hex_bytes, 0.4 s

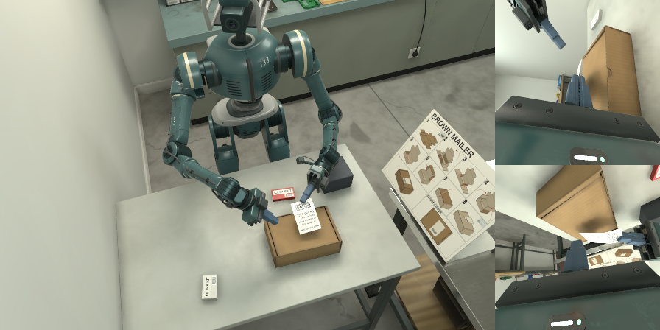R 5 1107 700, 65 75 -10, 15 0 99, 0. L 113 1142 802, -53 17 -83, 9 99 14, 0. Base. Camera 1284, -6 76 65, 100 8 0

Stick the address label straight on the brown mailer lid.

800800800800800800FAE7FB7F581E800800800FFF800800800
